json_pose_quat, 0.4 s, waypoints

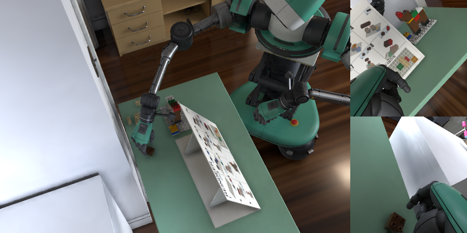R 777 -336 52, 1 0 -100, 100 5 1, 29, tips 15 16 124, 15 77 126, 6 44 74, -10 40 66, -21 39 59. L 486 56 123, 0 -4 -100, -52 85 -3, 30, tips 15 -16 124, 15 -77 125, 7 -44 74, -10 -40 66, -22 -39 59. Base. Camera 1369 249 1546, -44 -31 -84, -47 88 -8
{"right": {"position": [0.777, -0.336, 0.052], "rotation": [0.001, 0.690, 0.724, 0.002], "gripper": 0.029, "thumb": [0.015, 0.016, 0.124], "index": [0.015, 0.077, 0.126], "middle": [0.006, 0.044, 0.074], "ring": [-0.010, 0.040, 0.066], "little": [-0.021, 0.039, 0.059]}, "left": {"position": [0.486, 0.056, 0.123], "rotation": [0.006, 0.271, -0.962, 0.018], "gripper": 0.030, "thumb": [0.015, -0.016, 0.124], "index": [0.015, -0.077, 0.125], "middle": [0.007, -0.044, 0.074], "ring": [-0.010, -0.040, 0.066], "little": [-0.022, -0.039, 0.059]}, "base": [0.000, 0.000, 0.000]}

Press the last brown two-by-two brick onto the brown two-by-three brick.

{"right": {"position": [0.774, -0.336, 0.022], "gripper": 0.020, "thumb": [0.015, 0.022, 0.124], "index": [0.015, 0.071, 0.125], "middle": [0.007, 0.044, 0.074]}, "left": {"position": [0.486, 0.056, 0.122], "gripper": 0.029, "index": [0.015, -0.078, 0.125], "middle": [0.007, -0.044, 0.073], "little": [-0.021, -0.039, 0.059]}}
